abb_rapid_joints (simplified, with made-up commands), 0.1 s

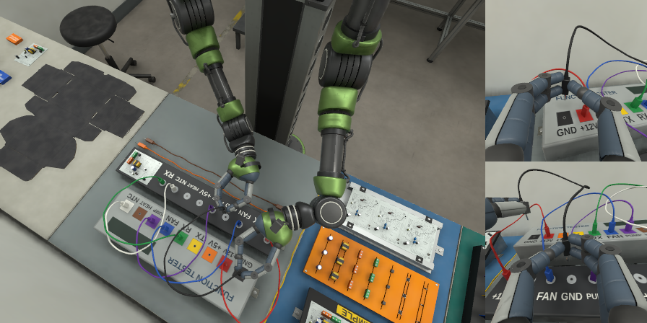R joints -54 -2 63 24 28 72, 480 110 127, 100 5 -8, 5 -100 0, 5, tips 0 -10 143, 12 12 146, -12 12 146. L joints 21 -3 74 90 -72 -16, 595 223 177, 97 -21 -9, -21 -98 -4, 5, tips 0 10 143, 12 -12 146, -12 -12 146. Torso joints 778. Base. Camera 612 238 796, -37 -21 -91, -47 88 -1
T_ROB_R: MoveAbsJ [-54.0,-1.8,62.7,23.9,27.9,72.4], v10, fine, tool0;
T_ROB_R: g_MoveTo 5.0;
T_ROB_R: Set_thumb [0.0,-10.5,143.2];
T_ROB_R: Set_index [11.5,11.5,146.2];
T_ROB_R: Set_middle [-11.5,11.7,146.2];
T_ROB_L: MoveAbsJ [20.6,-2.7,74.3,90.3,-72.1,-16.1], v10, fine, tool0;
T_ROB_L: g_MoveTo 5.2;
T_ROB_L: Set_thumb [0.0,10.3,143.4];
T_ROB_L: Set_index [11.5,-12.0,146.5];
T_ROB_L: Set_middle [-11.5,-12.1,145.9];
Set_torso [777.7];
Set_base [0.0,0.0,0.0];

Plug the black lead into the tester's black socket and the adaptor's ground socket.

T_ROB_R: MoveAbsJ [-54.0,-1.8,62.8,23.9,27.8,72.3], v10, fine, tool0;
T_ROB_R: g_MoveTo 0.0;
T_ROB_R: Set_thumb [0.0,19.6,124.2];
T_ROB_R: Set_index [11.5,-15.9,131.7];
T_ROB_R: Set_middle [-11.5,-15.8,131.7];
T_ROB_L: MoveAbsJ [20.6,-2.6,74.2,90.5,-72.2,-16.3], v10, fine, tool0;
T_ROB_L: g_MoveTo 0.0;
T_ROB_L: Set_thumb [0.0,-11.2,132.0];
T_ROB_L: Set_index [11.5,10.0,135.4];
T_ROB_L: Set_middle [-11.5,6.9,136.9];
Set_base [0.0,-0.1,0.0];
